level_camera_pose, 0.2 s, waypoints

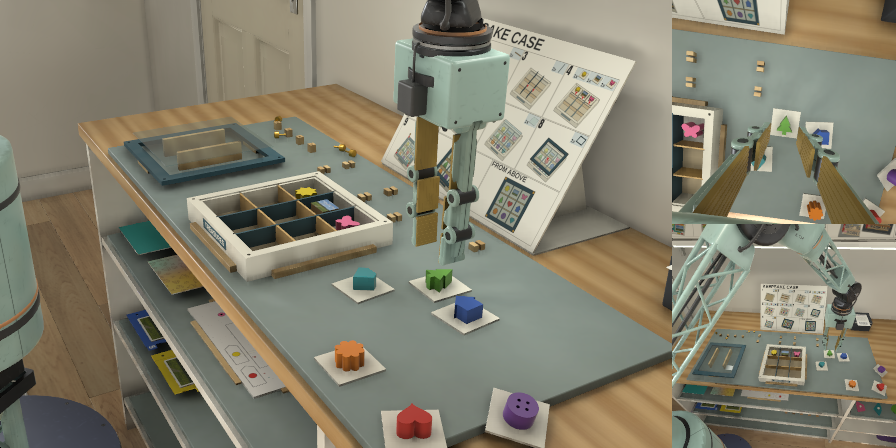R 128 457 939, -1 100 1, 48 1 -88, 47. Base. Camera 546, 0 43 91, 100 0 0
R532614485499600501548501412047 B500500500

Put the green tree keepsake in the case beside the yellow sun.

R532616484500600500547500412047
